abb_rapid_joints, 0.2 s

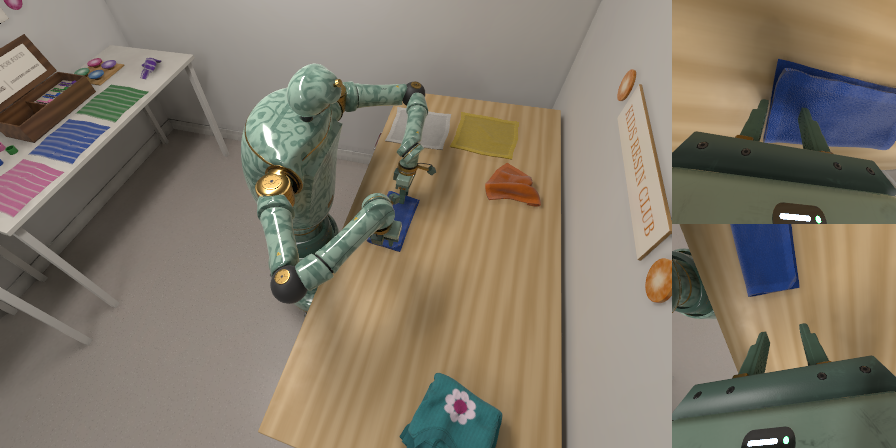R joints 103 63 -77 125 -111 106 119, 429 -217 955, 1 24 -97, 100 1 1, 43. L joints 94 36 -93 119 109 -93 109, 428 87 822, -1 -15 -99, -5 -99 15, 43. Torso joints 219. Base. Camera 588 -836 1894, -27 54 -80, 93 34 -8
T_ROB_R: MoveAbsJ [103.3,62.7,-77.2,125.2,-110.6,106.2,119.4], vmax, fine, tool0;
T_ROB_R: g_MoveTo 42.9;
T_ROB_L: MoveAbsJ [94.2,35.8,-92.7,119.4,108.6,-93.4,109.1], vmax, fine, tool0;
T_ROB_L: g_MoveTo 42.9;
Set_torso [218.9];
Set_base [0.0,0.0,0.0];

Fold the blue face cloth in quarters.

T_ROB_L: MoveAbsJ [93.7,35.8,-92.9,119.4,108.0,-93.2,109.0], vmax, fine, tool0;
